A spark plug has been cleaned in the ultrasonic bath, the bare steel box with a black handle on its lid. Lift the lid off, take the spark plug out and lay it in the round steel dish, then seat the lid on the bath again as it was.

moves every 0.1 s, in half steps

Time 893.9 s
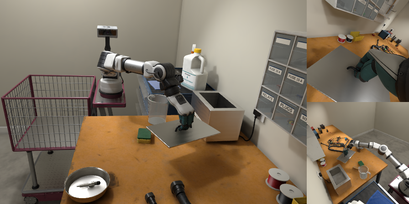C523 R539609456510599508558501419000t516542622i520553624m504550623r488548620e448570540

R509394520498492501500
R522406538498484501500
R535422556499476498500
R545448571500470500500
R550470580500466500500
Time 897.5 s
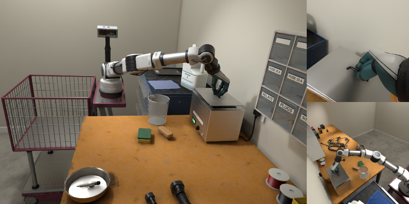C523 R589599526494599514598503518000t516541624i522552625m504549623r487548620e481572550

R505516501
R500512504500498500500
R497506502
hold
Ri498490496m501498499
hold
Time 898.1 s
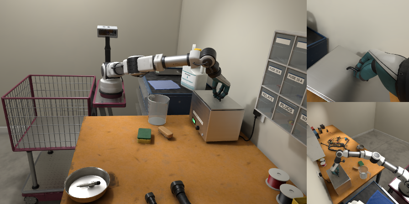C523 R590603527493599514598504519000t516541624i521552625m504549624r488549621e483574551

hold
Rt501506498i500495498m500499499r500499499
Rt501500500i501500500m499500500r500501500
R498494501t500498500i501502500m499503500r500503500
R498492501t500496500i500504500m500505500r500504500
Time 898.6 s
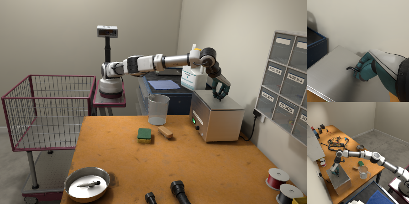C523 R590602526493599514598504519000t516539624i521554626m504550624r488551621e484574551

R498490504t500489500i500511500m500511501r500512500
R498486504t500475500i500524500m500523501r500523500
R497474502t499477500i500517500m500526501r500527500
R497458502t499485500i500515500m500517501r500516500
R492438502m500508500r500509500
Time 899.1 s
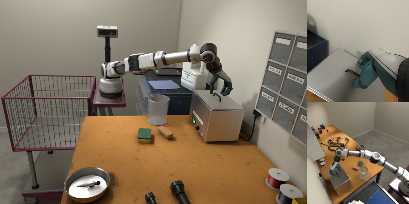C523 R590596527493599514598504519048t515515624i521577626m504578625r488578621e485572553

R481426499m500502500r500502500
R459422496
R440436495
R428446491
R432458493
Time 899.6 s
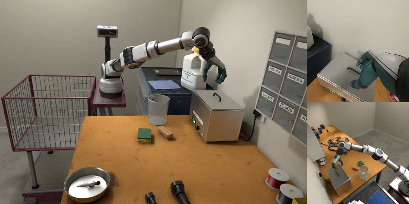C523 R577580524494599514598504519050t515514624i521579626m504579625r488580621e478563553

R444470495
R459478496
R477486500
hold
hold
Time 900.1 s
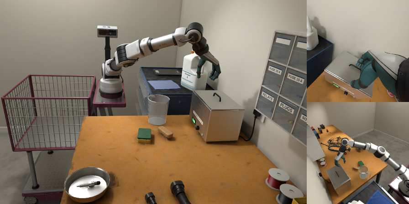C523 R570576524493599514598504519050t515514624i521579626m504579625r488580621e470560551

hold
R497496502
hold
hold
hold
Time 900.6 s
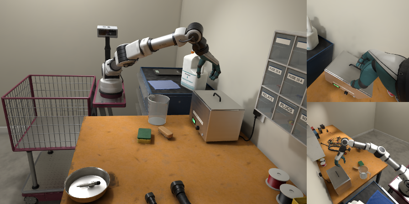C523 R570576523493599514598504519050t515514624i521579626m504579625r488580621e470560551

hold
hold
hold
hold
hold
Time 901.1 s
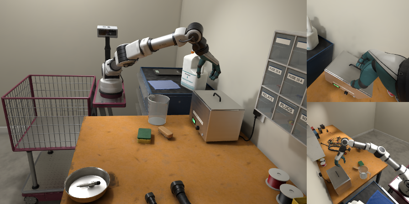C523 R570576523493599514598504519050t515514624i521579626m504579625r488580621e470560551

done
